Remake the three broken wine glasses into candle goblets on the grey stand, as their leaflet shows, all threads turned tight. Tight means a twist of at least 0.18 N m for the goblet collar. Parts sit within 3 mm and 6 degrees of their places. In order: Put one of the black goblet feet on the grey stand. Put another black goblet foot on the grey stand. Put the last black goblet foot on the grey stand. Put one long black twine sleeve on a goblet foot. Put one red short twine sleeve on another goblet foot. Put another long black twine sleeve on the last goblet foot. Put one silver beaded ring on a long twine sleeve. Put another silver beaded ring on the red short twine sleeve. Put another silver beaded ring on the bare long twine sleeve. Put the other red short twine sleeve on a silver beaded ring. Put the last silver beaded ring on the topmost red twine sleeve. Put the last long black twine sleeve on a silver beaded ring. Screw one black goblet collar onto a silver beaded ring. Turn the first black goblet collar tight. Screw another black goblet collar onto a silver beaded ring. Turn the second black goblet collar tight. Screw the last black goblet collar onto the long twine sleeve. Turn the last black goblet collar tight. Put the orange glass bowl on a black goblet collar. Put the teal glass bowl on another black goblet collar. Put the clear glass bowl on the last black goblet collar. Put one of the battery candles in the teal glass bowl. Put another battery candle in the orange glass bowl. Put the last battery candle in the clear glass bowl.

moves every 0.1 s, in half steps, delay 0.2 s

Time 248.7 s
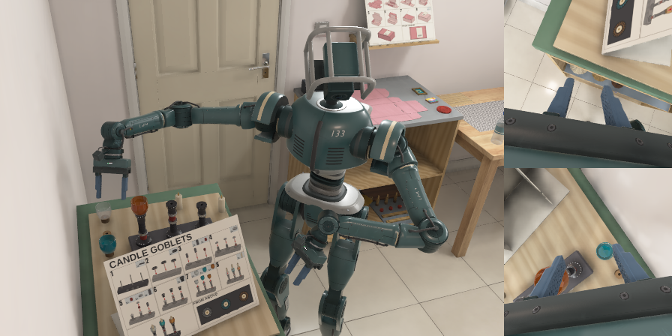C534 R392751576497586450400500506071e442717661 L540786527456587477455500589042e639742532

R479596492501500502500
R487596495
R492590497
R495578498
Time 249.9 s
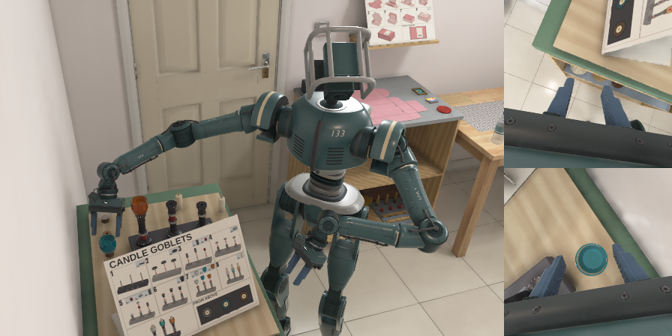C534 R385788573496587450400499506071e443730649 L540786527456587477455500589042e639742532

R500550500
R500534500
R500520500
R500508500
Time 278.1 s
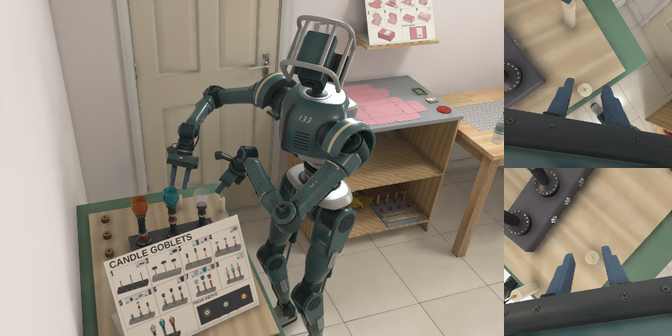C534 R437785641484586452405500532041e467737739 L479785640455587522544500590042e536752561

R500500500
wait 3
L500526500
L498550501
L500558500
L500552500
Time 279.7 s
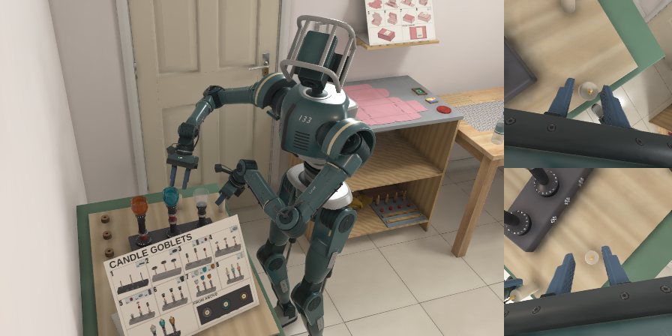C534 R437785641484586452405500532041e467737739 L478799640455587522544500590036e540758562

hold
hold
L498474496502502499500
L496446491502504499490e484468485
L491422480500508500500
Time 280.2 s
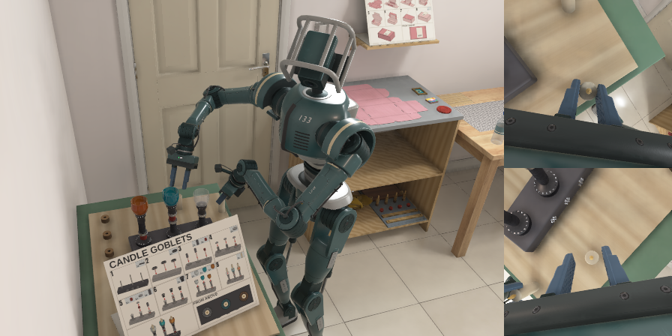C534 R437785641484586452405500532041e467737739 L478799640455587522544500590025e540758562

L484408472500510500500
L483402468500512500500
L482402467500512500500
L482402467500512500500
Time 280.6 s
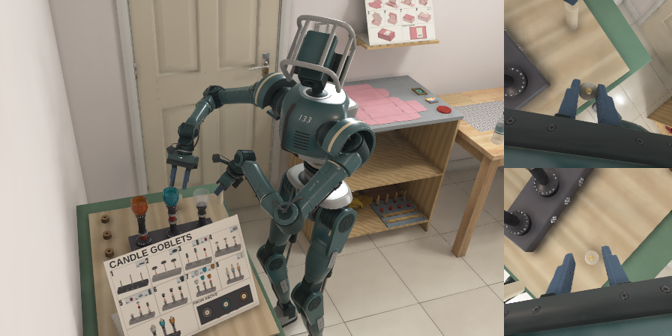C534 R437785641484586452405500532041e467736739 L476783636456586525549499587024e536749557

L479400466500514500500
L477406462498512501500
L473410457498512501500
L463418451500512500500
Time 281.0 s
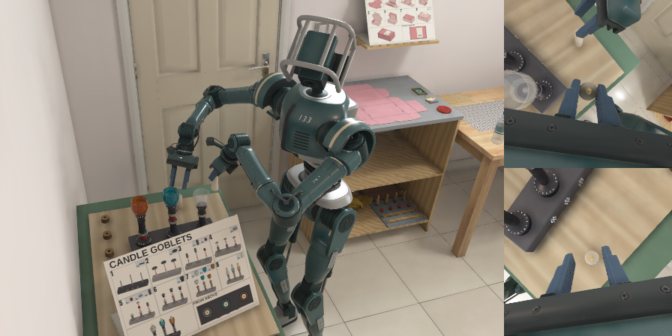C534 R437785641484586452405500532041e467736739 L472758627460587530558499581024e533734551

L454426442500512500500
L447440436500512500500
L440454431500512500500
L434470427500512500500
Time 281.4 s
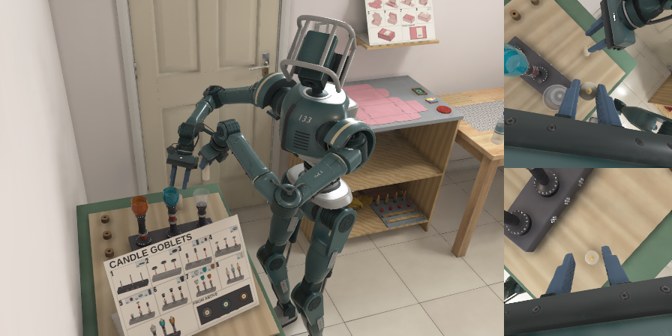C534 R437785641484586452405500532041e467736739 L463741616463587533566500575024e532724548

L432482428498512501500
L435494434498510501500
L443502441499508503500
L457504456499506503500
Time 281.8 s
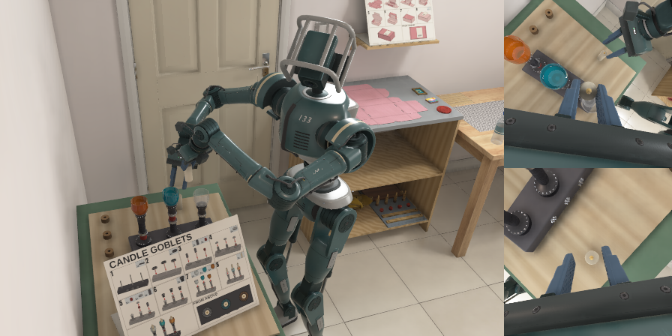C534 R437785641484586452405500532041e467736739 L449735600467587537573499569024e529718551

L473506471498504501500
L488504488
L496502497
hold
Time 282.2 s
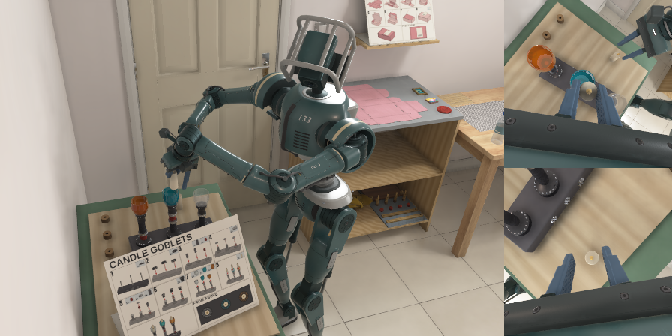C534 R437785641484586452405500532041e467736739 L441735592468587538575499566024e527716553

hold
L495504507
L489508514
L485514516
L488518512
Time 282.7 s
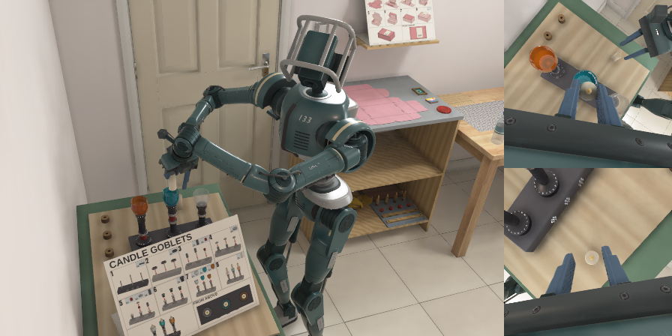C534 R437785641484586452405500532041e467736739 L440736592468587538575500566024e526716555

L494518505
L498520501
L500530500
L500542500
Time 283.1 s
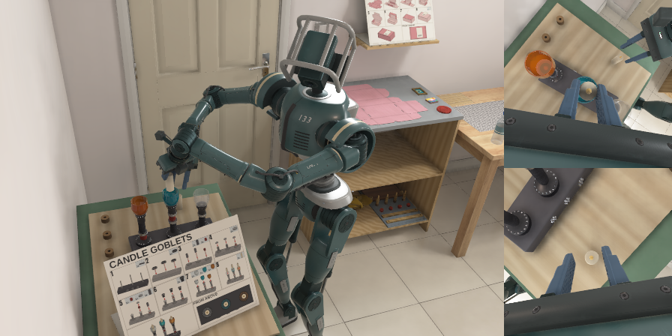C534 R437785641484586452405500532041e467736739 L438739595468587538575500566024e525717556

L500548500
L502544499
L502528499
L500514500500500500516
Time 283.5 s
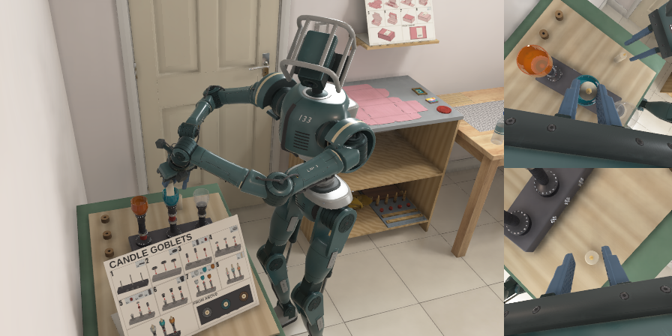C534 R437785641484586452405500532041e467736739 L438748595468587538576500565024e526722556

hold
hold
hold
L500500500
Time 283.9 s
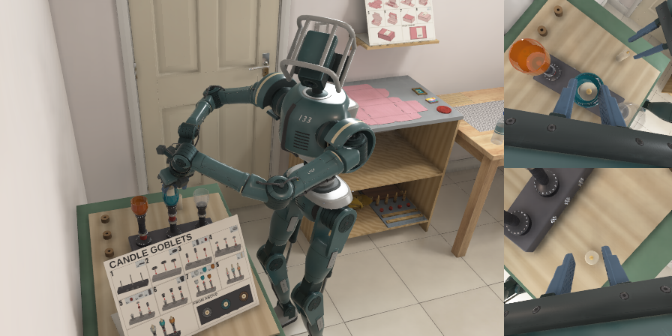C534 R437785641484586452405500532041e467736739 L438752594468587538576500566037e526724555

hold
hold
hold
L500500500500500500476
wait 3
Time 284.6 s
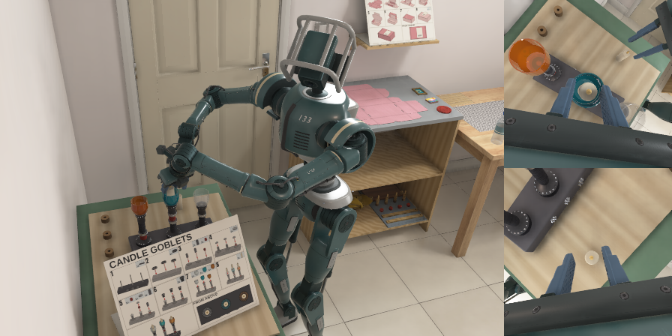C534 R437785641484586452405500532041e467736739 L438752594468587538576500566028e526724555

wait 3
L500498500
L500496500
L499496503
hold
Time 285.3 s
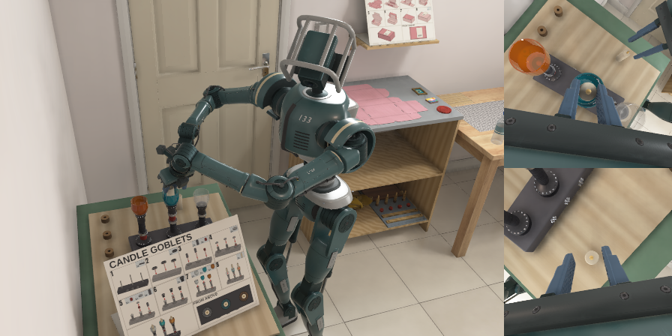C534 R437785641484586452405500532041e467736739 L438752594468587538576500566025e526724555

L499502503
L500504500500500500516
hold
hold
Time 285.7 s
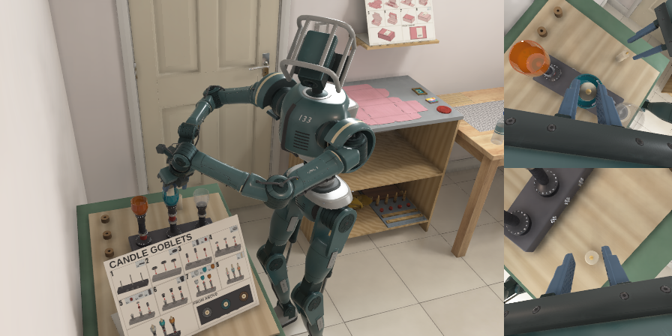C534 R437785641484586452405500532041e467736739 L438751595468587538576500566025e526724556

hold
hold
hold
R500524500
R499546498
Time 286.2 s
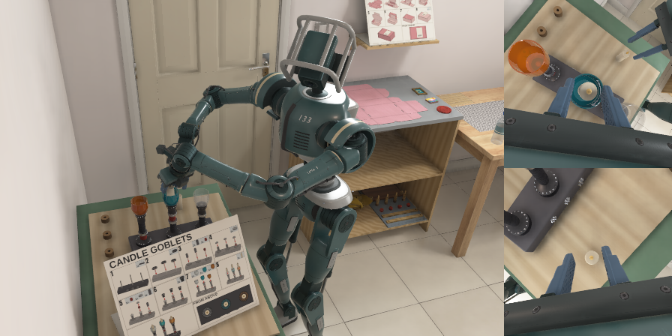C534 R437785641484586452405500532041e467736739 L438752595468587538576500565041e526724556

R499554498
R500548500
R500534500
R500520500
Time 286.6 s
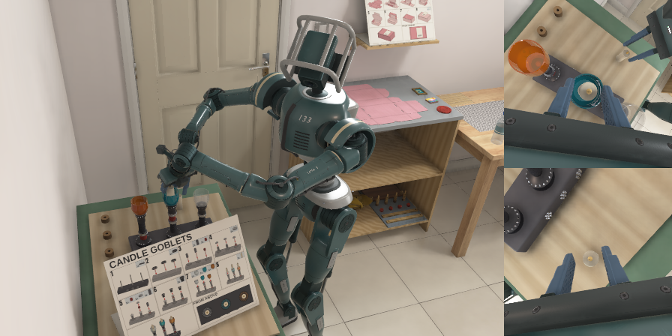C534 R437794640484586452405500532041e468740738 L438752595468587538576500566041e526724556

hold
R500502500
R500500500500500500476
hold
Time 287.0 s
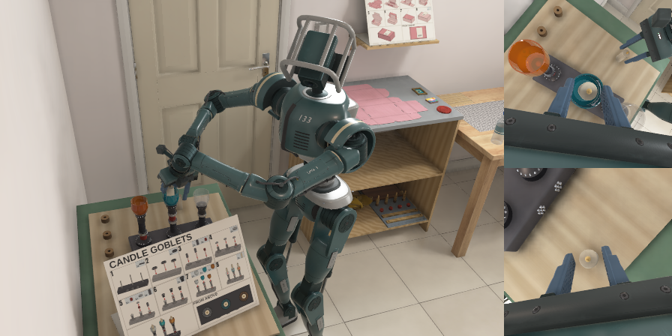C534 R437798640484586452405500532041e468741738 L438752595468587538576500566041e526724556

hold
hold
hold
hold
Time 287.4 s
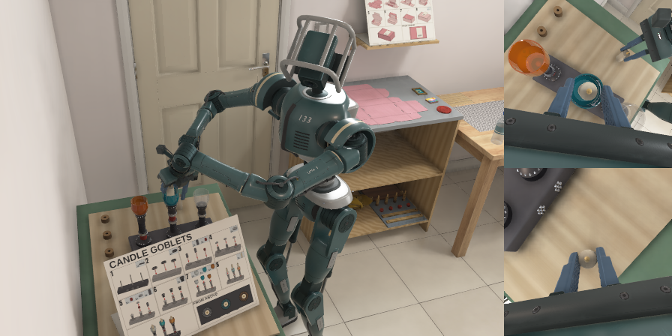C534 R437798640484586452405500532025e468741738 L438752595468587538576500566041e526724556

hold
R500498500500500500490
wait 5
R497478495 L500474500
R493454486500502500500 L502450499e495480503
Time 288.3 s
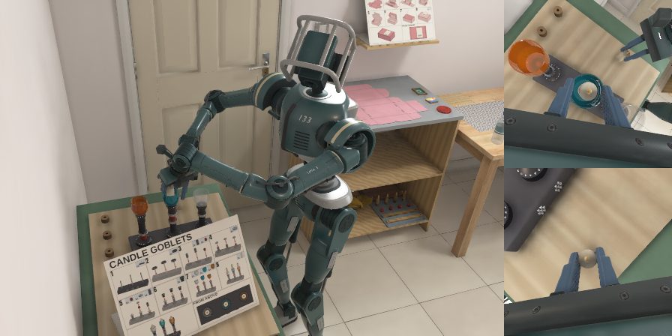C534 R437798640484586452405500532024e468741738 L438752595468587538576500565041e526724556

R484436472500506500500 L512440497
R477426458500508500500e471492458 L523446491
R474422450502508499500e466488448 L540466487
R472420447500508500500 L557490486
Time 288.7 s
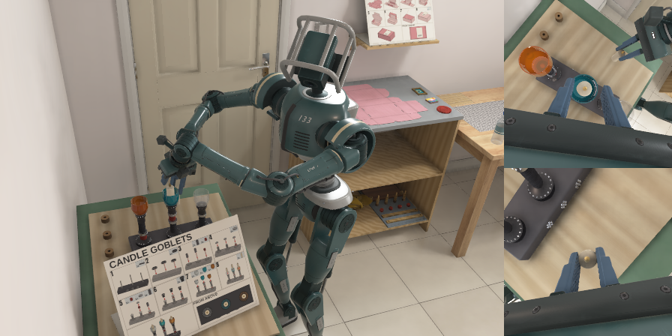C534 R435787636482586453406500535024e466740735 L440741595467587538576500566041e526720555

R472416447500508500500 L570516489500498500500
R474416446500508500500 L574538493500494500500
R472418447500510500500 L574556498500492500500
R472418447500510500500 L572566499502490499500
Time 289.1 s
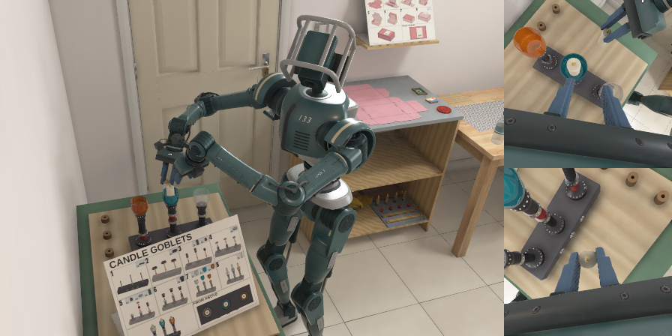C534 R429769624480587454409500540024e459738723 L453741592466587537574501567041e534722546

R472416447500508500500 L571572499501488497500
R474420446501508502500 L567574501499488498500
R472424442499510503500 L565576502500488500500
R472428436498510501500 L567574501502488499500
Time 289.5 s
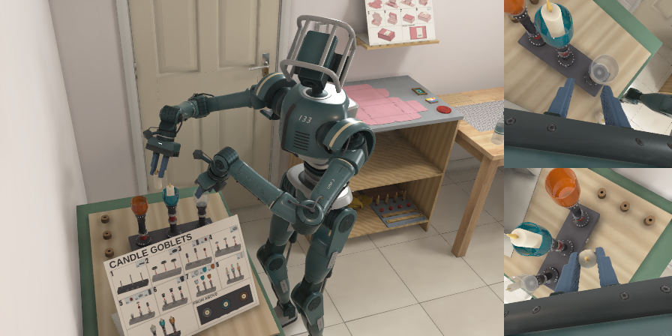C534 R423750613477587456411501546024e453732707 L468756592464587534568500573041e548733538

R475442430500508500500 L567574501502488499500
R477460424501508502500 L565574502500488500500
R482486431499506503500 L561568502500490500500
R489506441499506503500 L554560501499492498500
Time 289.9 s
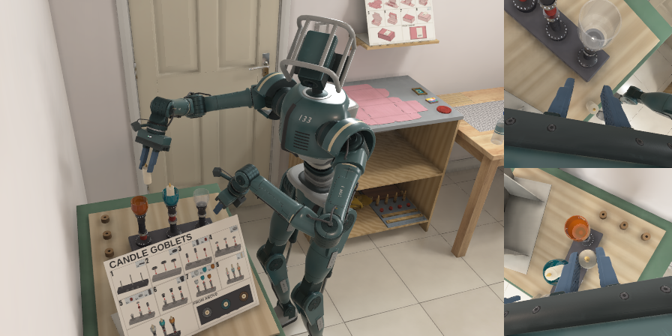C534 R417736596474587458415500553024e451720684 L485774592460586530560500580041e567743533

R494516459 L538544500499492498500
R497516475 L524526500
R499510489 L512514501
hold
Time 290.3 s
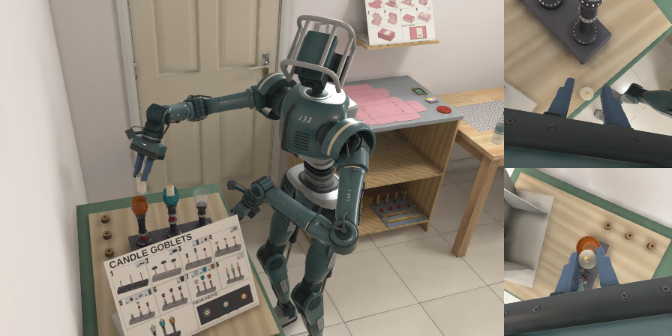C534 R416737587472587459417500555024e453718676 L493784592459587528556500583041e575746533

hold
hold
R496504491
R490510485
R491514482500502500500
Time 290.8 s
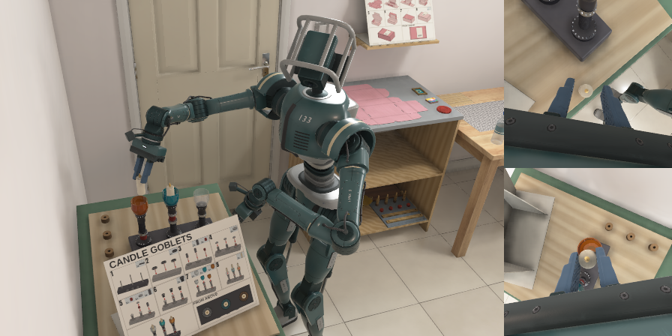C534 R415738586472586458417500555024e453719675 L494785592459587528556500583041e577747533

R491516486
R496516491500500500500
R498520496
R500530500
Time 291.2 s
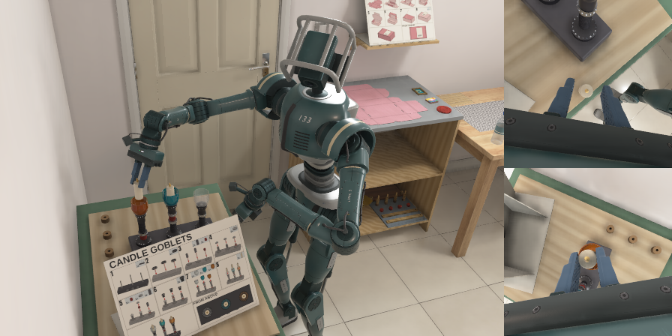C534 R414741582472587458417500556024e454719671 L494785592459587528556500583041e577747533

R501542502
R501548502
R500544500
R500530500
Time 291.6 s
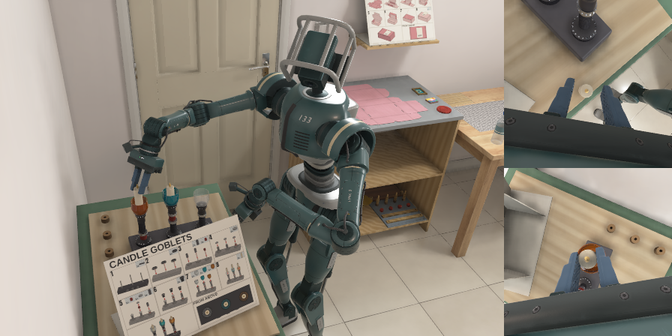C534 R414748582472587459417500556024e455722672 L494785592459587528556500583041e577747533

R500514500500500500516
hold
hold
hold
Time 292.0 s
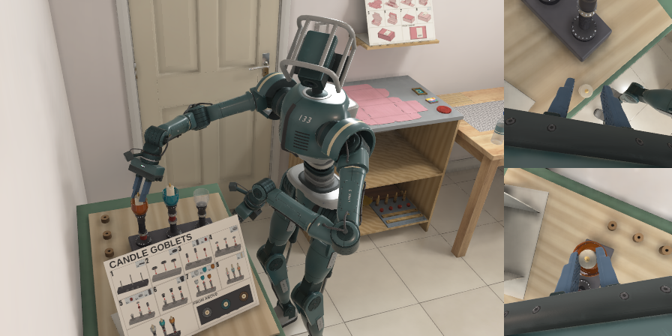C534 R413754582472587458417500556032e455726673 L494785592459587528556500583041e577747533

hold
hold
L503522501
L504546503
L504554503
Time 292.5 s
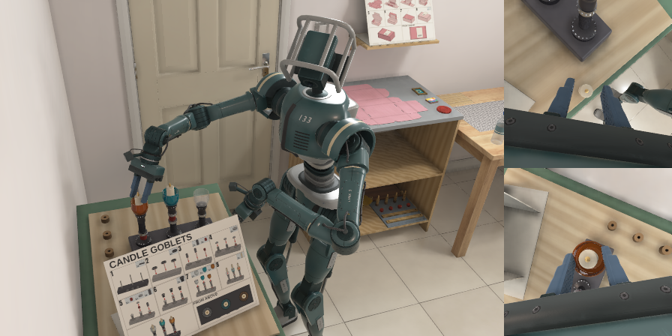C534 R413754582472587459417500556040e455726673 L494785592459587528556500583041e577748533

L501550502
L500536500
L499520498
L500508500
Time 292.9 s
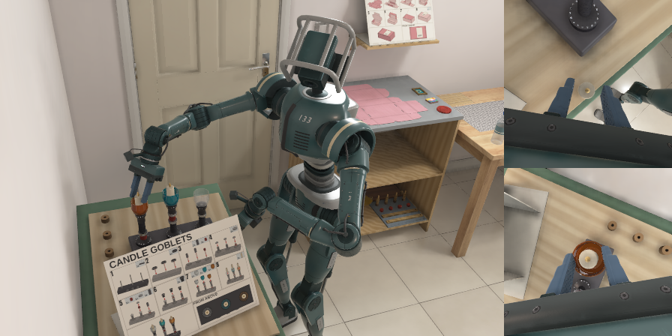C534 R413754582472587459417500556040e455726673 L495795593459587528556500583041e579751534

hold
hold
L500500500500498500476
hold
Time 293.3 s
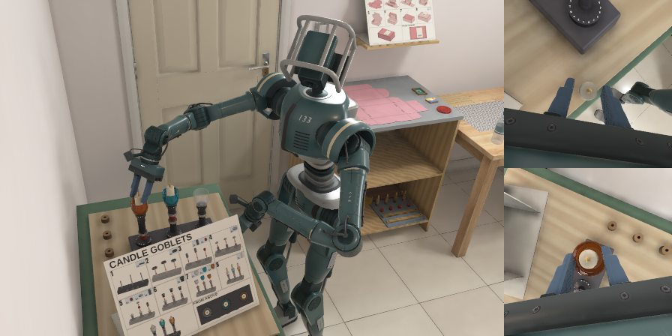C534 R413754582472587459417500556040e455726673 L494798593459587528556500583041e580752535

L500500500500500500500
hold
hold
hold
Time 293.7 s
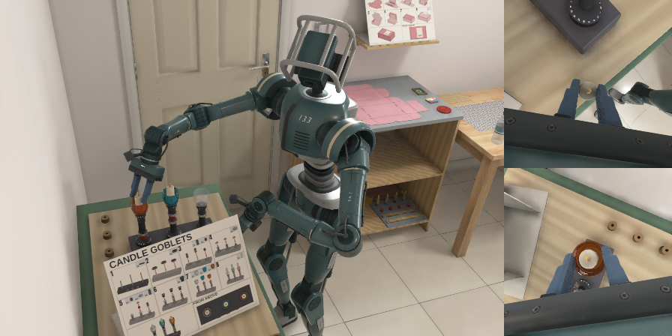C534 R413754582472587459417500556040e455726673 L494798593459587528556500583024e580752535

hold
L500500500500500500490
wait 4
R500482500 L498476501
R500462500 L496448502500498500500
R500452500 L493424503500492500500
R496454502500502500500 L488412508500490500500
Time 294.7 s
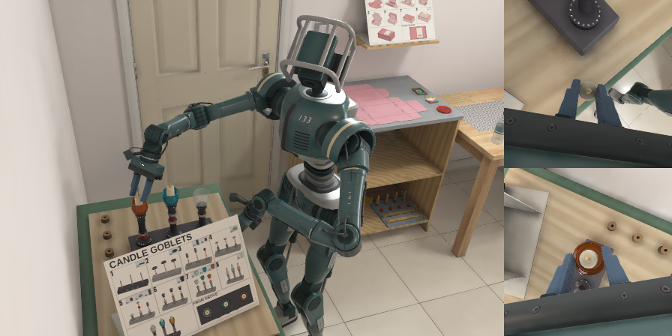C534 R413752582472587459417500556040e455725672 L494794593458587528555500583024e579751535

R489456505501510497500 L486406509500490500500
R482458509503514496500 L485406510500488500500
R484468508502512499500 L483406510500488500500
R489480505502510499500 L478408510500490500500
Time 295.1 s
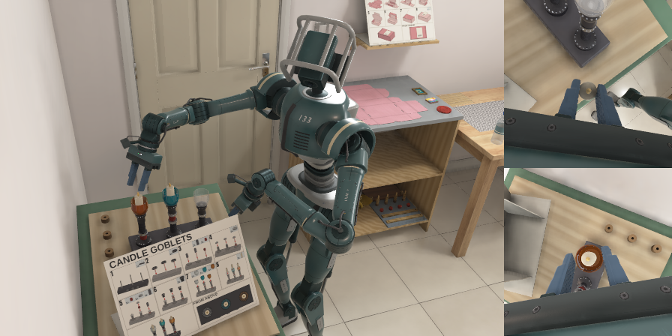C534 R412742583471587460420501560040e455719671 L492775594456587524549500587024e572747533

R493490503 L468412513502490499500
L459416515502488499500
L450430520500488500500
L440444522499490503500
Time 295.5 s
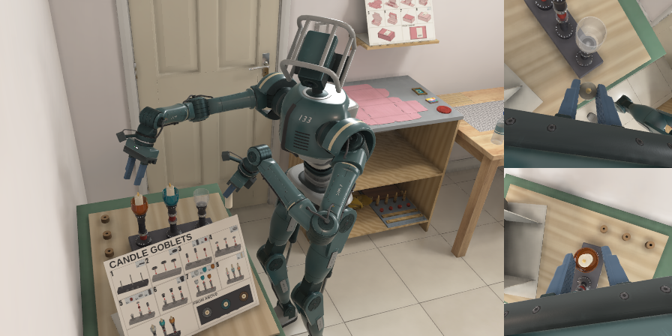C534 R410738584470588463423501564040e455715669 L486755597455587521541500591024e559739534

L435464522501492502500
L438482519500492500500
L451494514
L469500510501498502500
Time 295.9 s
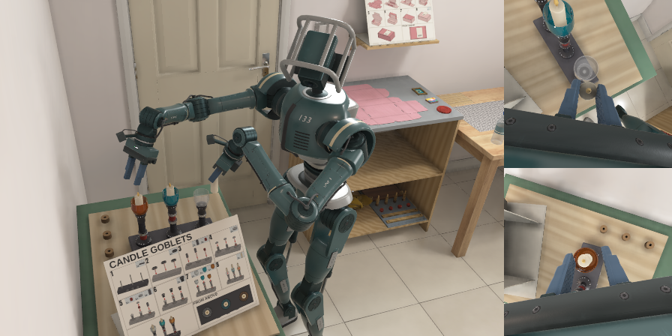C534 R410738584470588463423500564040e455715669 L473744602453587517534500594024e544732540

L485502505
hold
hold
hold
